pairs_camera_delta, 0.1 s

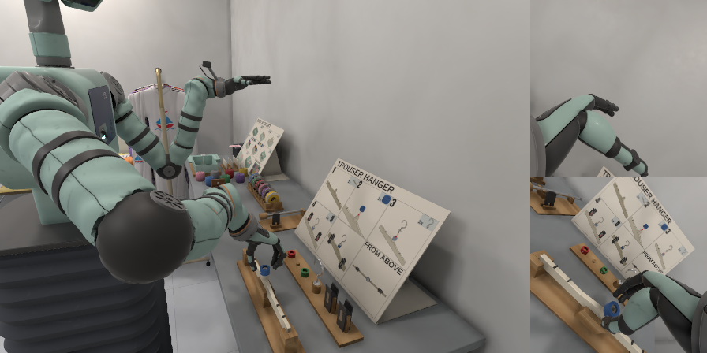R -2 209 684, -1 94 34, 95 -10 31, 35, tips 13 15 104, 18 63 106, 3 63 105. L -19 -303 919, 83 16 -54, -55 37 -75, 81, tips 13 10 103, 18 -89 104, 3 -89 105. Base. Camera 539, 2 -94 -34

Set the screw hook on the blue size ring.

R: position x=+0 y=-19 z=-7 grip=+1 thumb thumb_x=+0 thumb_y=-1 thumb_z=+0 index index_x=+0 index_y=+0 index_z=+0 middle middle_x=+0 middle_y=+0 middle_z=+0 | L: position x=+0 y=+0 z=+0 rotation rx=+0.1 ry=+0.0 rz=-0.1 | base forward=+0 left=+0 turn_left=+0.0
